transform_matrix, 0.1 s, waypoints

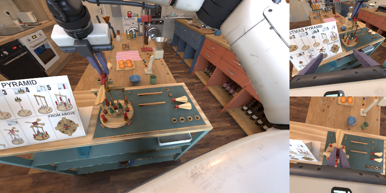R 521 5 286, 37 -9 -93, -23 -97 0, 13. L 306 345 261, 65 -51 -56, -54 -83 12, 128. Base. Head -21 47. Camera 145 -28 497, 64 -24 -73, -35 -94 0
right matrix: 0.903 -0.225 0.367 0.521 -0.208 -0.974 -0.086 0.005 0.377 0.001 -0.926 0.286; gripper: 0.013
left matrix: 0.531 -0.543 0.651 0.306 -0.227 -0.831 -0.508 0.345 0.816 0.122 -0.565 0.261; gripper: 0.128
base: 0.000 0.000 0.000
head: -0.360 0.813

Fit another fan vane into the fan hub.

right matrix: 0.903 -0.234 0.360 0.525 -0.217 -0.972 -0.089 0.004 0.371 0.002 -0.929 0.281; gripper: 0.000
left matrix: 0.531 -0.543 0.651 0.306 -0.227 -0.831 -0.508 0.344 0.816 0.122 -0.565 0.261
head: -0.352 0.811
